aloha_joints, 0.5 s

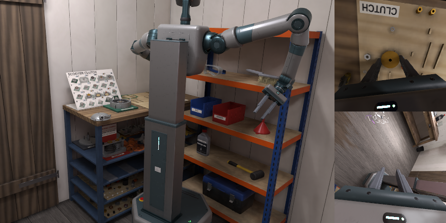R joints 11 112 -77 124 -71 62 -34, 17 -530 1044, -64 30 -70, -31 74 60, 42. L joints 71 59 -102 85 -98 61 -57, 576 470 891, 0 -1 -100, -100 -5 0, 67. Torso joints 891. Base. Camera -1505 -943 1470, 80 54 -28, 57 -82 4
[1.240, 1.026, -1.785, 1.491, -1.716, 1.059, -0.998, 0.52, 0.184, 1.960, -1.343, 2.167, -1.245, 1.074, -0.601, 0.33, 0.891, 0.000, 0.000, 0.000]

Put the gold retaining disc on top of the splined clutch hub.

[1.306, 1.270, -1.811, 1.836, -1.790, 1.113, -0.893, 0.44, 0.184, 1.957, -1.344, 2.165, -1.246, 1.072, -0.601, 0.33, 0.892, 0.000, 0.000, 0.000]
